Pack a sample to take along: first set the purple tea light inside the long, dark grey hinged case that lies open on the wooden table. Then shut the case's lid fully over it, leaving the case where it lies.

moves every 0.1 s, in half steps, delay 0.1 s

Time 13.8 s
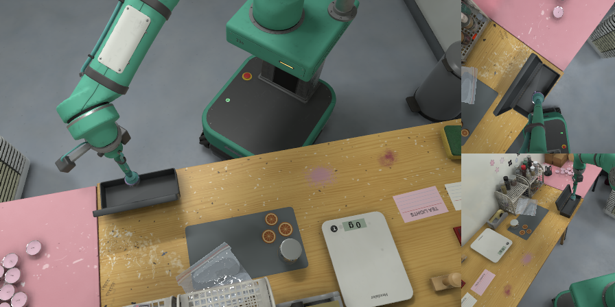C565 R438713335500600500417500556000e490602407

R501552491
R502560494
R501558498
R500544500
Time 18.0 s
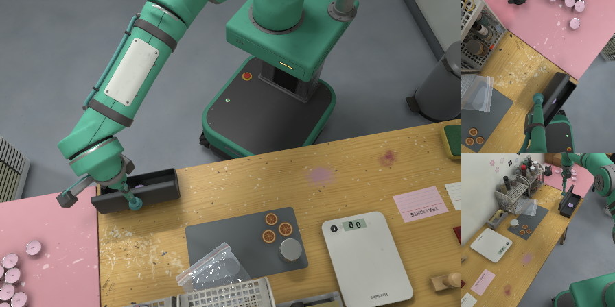C565 R442712319500600500417500556040e491610398

R494504536
R491510540
R491514544
R492522542
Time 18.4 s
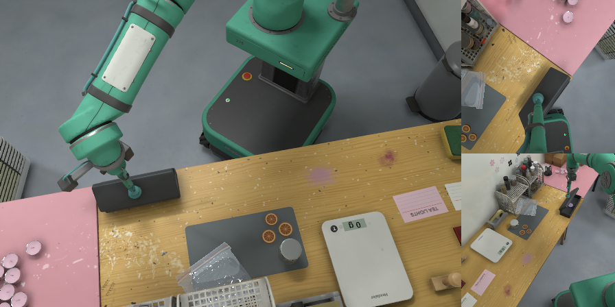C565 R440713327500600500417500556040e490605403

R493528541
R493532533
R495530523
R498526515
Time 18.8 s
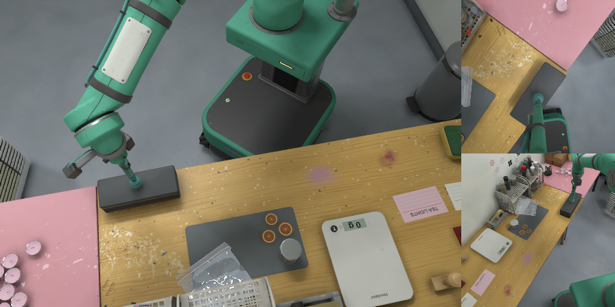C565 R438720336500600500417500556040e489603406

R501524510
R501522506
R501524503
R501522503
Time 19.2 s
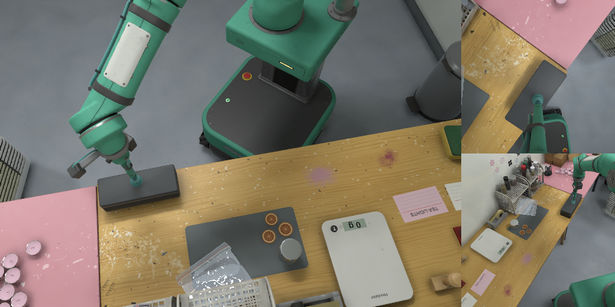C565 R437726337500600500417500556040e488605406

R501522503
hold
hold
R503512502
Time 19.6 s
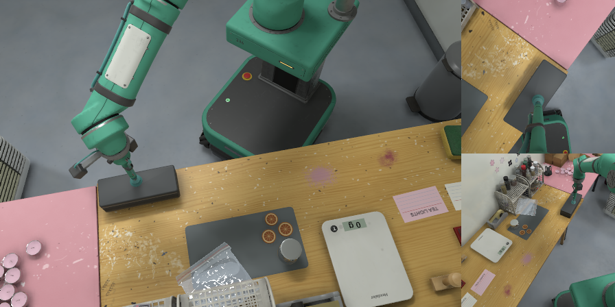C565 R437726337499600499417500556040e488605406

R503500502
R503478502
R503454502
R504432505
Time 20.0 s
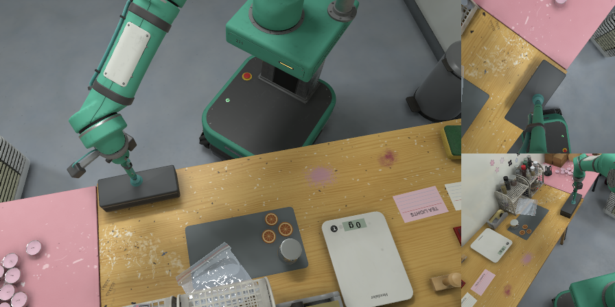C565 R437723338500600500417500556040e489604407

R506416509
R513410520
R523416531
R527422539
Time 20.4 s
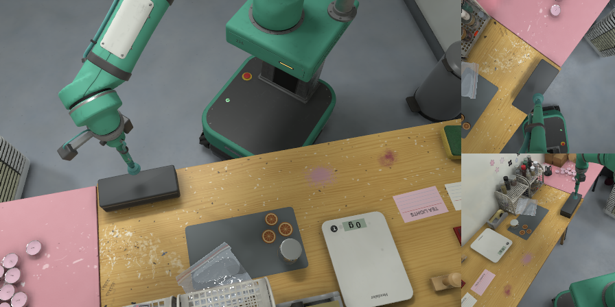C565 R440704342500600500417500556040e494592414

R531428544
R530440543
R523454534
R517470522
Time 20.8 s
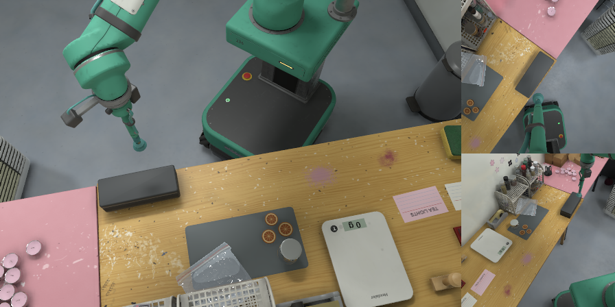C565 R447691350500600500417500556040e501583423

R510480514
hold
R501496503
hold
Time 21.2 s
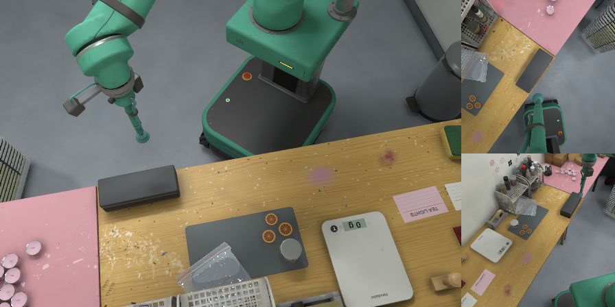C565 R448688352500600500417500556040e502581425

hold
hold
hold
hold
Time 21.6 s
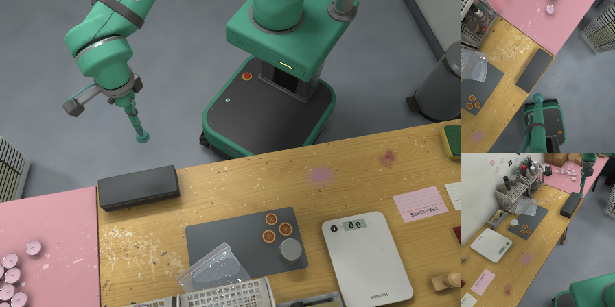C565 R448688352500600500417500556040e502581425

hold
hold
hold
hold
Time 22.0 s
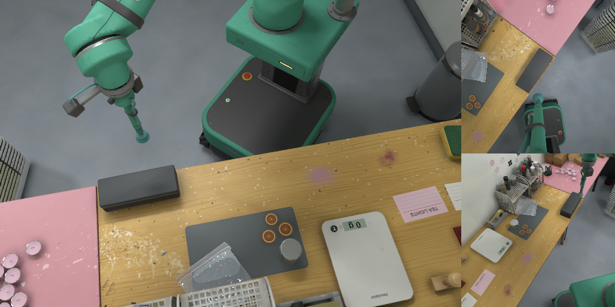C565 R448688352500600500417500556040e502581425

done
